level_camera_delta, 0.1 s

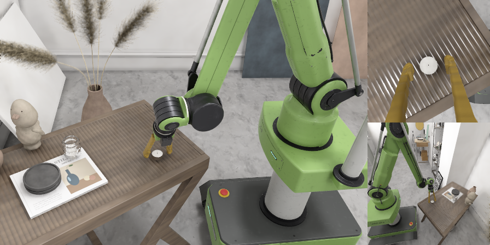R -34 801 861, -12 92 37, 95 -1 31, 64. Camera 830, 4 61 79, 100 -7 0

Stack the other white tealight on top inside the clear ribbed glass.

R500505500500500500500
